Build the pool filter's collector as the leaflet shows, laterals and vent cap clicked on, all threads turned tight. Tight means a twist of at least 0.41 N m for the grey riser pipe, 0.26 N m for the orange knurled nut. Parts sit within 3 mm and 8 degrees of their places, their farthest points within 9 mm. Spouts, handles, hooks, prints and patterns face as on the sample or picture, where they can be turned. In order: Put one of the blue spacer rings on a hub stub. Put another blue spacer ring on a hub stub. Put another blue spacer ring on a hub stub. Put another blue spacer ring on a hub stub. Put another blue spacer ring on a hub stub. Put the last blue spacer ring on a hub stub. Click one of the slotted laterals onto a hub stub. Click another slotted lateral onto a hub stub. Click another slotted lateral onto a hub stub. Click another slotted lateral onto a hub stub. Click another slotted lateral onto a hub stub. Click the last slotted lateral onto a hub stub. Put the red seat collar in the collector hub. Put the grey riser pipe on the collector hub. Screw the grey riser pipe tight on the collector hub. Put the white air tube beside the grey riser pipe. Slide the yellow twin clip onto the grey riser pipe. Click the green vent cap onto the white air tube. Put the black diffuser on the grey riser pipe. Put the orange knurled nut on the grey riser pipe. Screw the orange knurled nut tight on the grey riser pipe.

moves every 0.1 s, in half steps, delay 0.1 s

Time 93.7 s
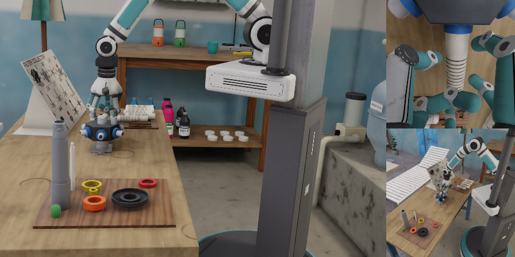C516 R433604632500600500430500572074t500469646i553483647m521528647r460555647l520507593e500464639

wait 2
R503476501
R504456507500496500500
R514448531500478500500
R524456557500458500500
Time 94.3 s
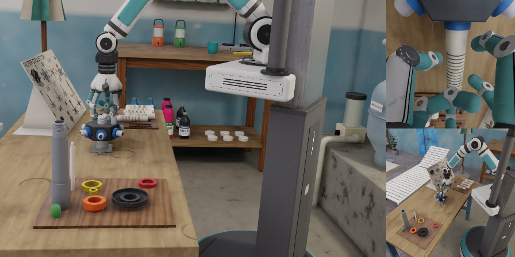C516 R433600632500600501430500571073t500469646i553483647m521528647r460555647l520507593e502462640

R533472578500442500500
R540490590500430500500
R542502594500426500500
R541508592500426500500
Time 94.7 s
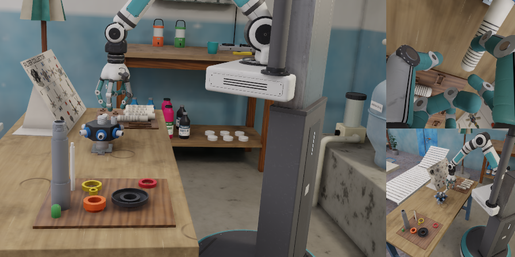C516 R440594648500600500407500537073t500469646i553483647m521528647r460555647l520507593e509455647

R539518588502424499500
R538526586502424499500
R539534584502426499500
R535536581500430500500
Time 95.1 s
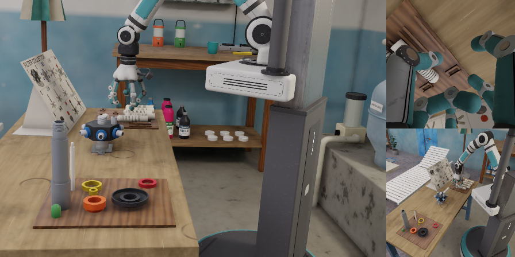C516 R448598667500600500402500482073t500469646i553483647m521528647r460555647l520507593e510455656

R532534571500438500500
R527526558500450500500
R519518540503464501500
R513512525503476501500
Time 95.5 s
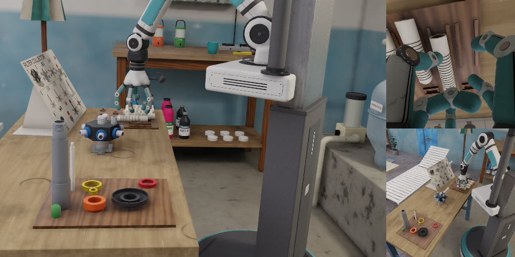C516 R454605683500600499420500440073t500469646i553483647m521528647r460555647l520507593e509458665

R508504511
R503500505500496500500
hold
hold
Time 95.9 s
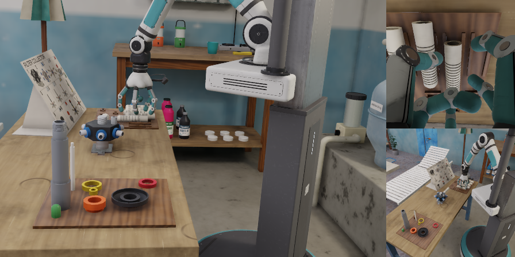C516 R456607686500600500427500431073t500469646i553483647m521528647r460555647l520507593e508459667

R485498497
R468498495
R465498494
R473498496
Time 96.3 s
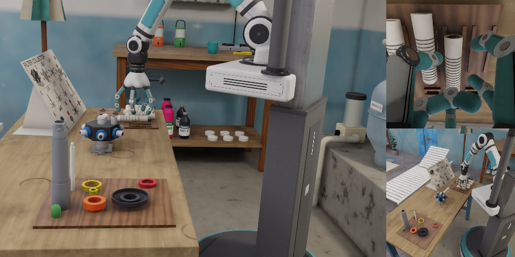C516 R452607686500600500427500431073t500469646i553483647m521528647r460555647l520507593e507460667

R486498499
hold
hold
hold
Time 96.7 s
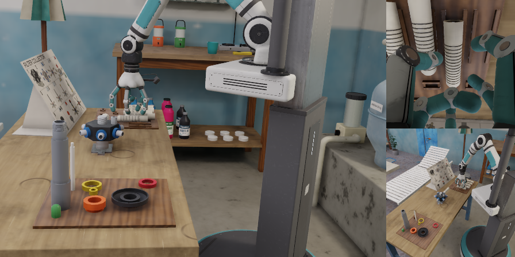C516 R448607685500600500427500431073t500469646i553483647m521528647r460555647l520507593e505462666

R503516501500498500500
R503532501
R501538502
R501532502501500502500
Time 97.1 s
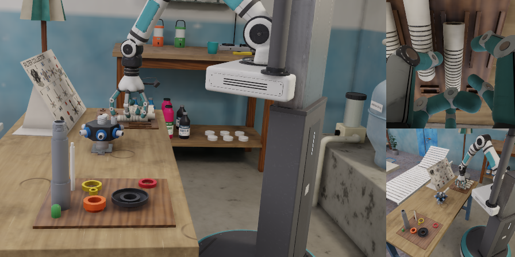C516 R448612685501600500428500431073t500469646i553483647m521528647r460555647l520507593e503464667

R503518501
hold
hold
hold
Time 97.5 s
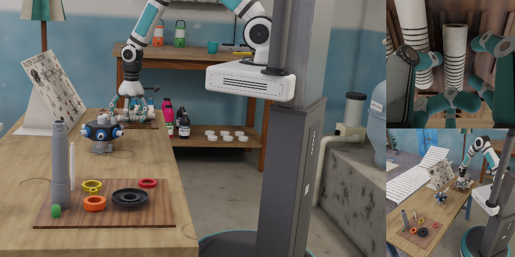C516 R448615685500600500428500431073t500469646i553483647m521528647r460555647l520507593e500467668

hold
Rt500513500i486504500m494492500r506491500
hold
Ri486504500m494493500r505493500
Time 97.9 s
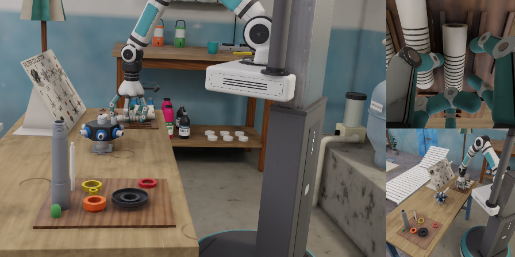C516 R448615685500600500428500431064t500475647i547485647m519525647r463551647l520507593e500467668

Rt500506500i489503499m496496500r503495500
Rt500508498i485505497m495494498r506493499
Rt500511496m493491497r508490499
Rt500513494i486504497m492489495r511488498
